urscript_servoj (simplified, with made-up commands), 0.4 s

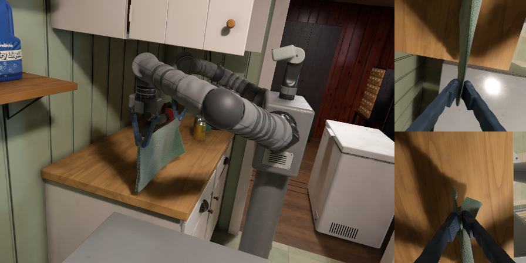R joints 107 22 -86 99 -114 120 130, 471 -30 215, 0 1 -100, -100 4 0, 4. L joints 130 59 -116 103 -108 116 -91, 483 353 216, 0 0 -100, -100 4 0, 4. Camera 140 1185 579, 18 -93 -32, -96 -23 14
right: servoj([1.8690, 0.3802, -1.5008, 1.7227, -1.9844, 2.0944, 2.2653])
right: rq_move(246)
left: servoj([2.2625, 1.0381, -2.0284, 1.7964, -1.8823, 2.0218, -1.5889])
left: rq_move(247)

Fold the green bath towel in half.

right: servoj([1.8698, 0.3805, -1.5012, 1.7225, -1.9842, 2.0954, 2.2636])
right: rq_move(255)
left: servoj([2.2630, 1.0363, -2.0296, 1.7948, -1.8826, 2.0232, -1.5903])
left: rq_move(255)
